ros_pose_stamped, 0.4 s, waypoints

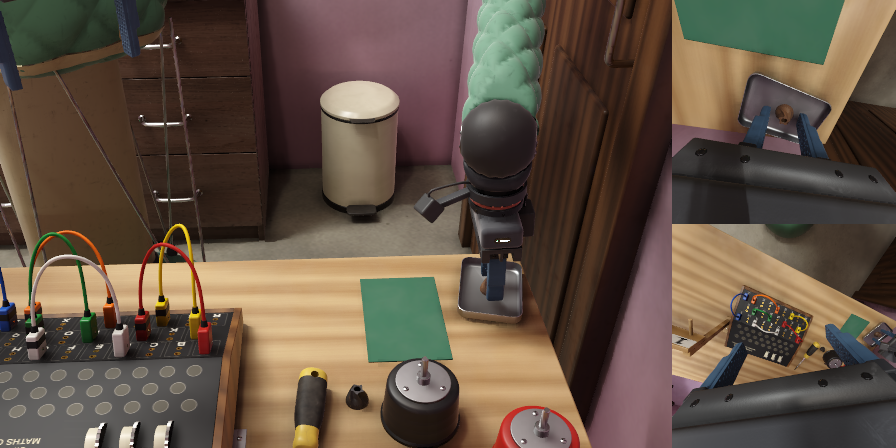R 618 -189 1110, 0 0 -100, 0 100 0, 110. L 867 197 783, 5 7 -100, -76 65 0, 38. Camera 1301 -410 1399, -63 51 -59, 63 78 -1
right_pose: {position: {x: 0.6185, y: -0.1888, z: 1.1102}, orientation: {x: 0.000, y: -1.000, z: 0.000, w: 0.001}}
right_gripper: {position: 0.1100}
left_pose: {position: {x: 0.8674, y: 0.1966, z: 0.7834}, orientation: {x: -0.420, y: 0.906, z: 0.020, w: 0.039}}
left_gripper: {position: 0.0378}

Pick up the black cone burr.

right_pose: {position: {x: 0.7325, y: -0.1325, z: 1.0247}, orientation: {x: 0.000, y: -1.000, z: 0.002, w: 0.000}}
right_gripper: {position: 0.0382}
left_pose: {position: {x: 0.8937, y: 0.1778, z: 0.8548}, orientation: {x: -0.536, y: 0.834, z: -0.125, w: 0.035}}
left_gripper: {position: 0.0498}
